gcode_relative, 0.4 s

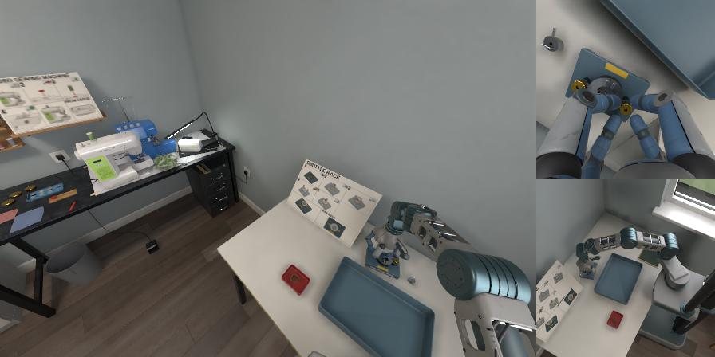R 642 144 822, 0 0 -100, 5 100 0, 26, tips 0 -22 157, 22 0 158, 0 22 157, -23 0 157. Base. Camera 4 221 1568, 58 53 -62, 67 -74 0

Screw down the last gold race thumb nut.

G91 G1 X0.2 Y-0.2 Z-1.9 A0.1 B-0.1 C51.5 S26.3
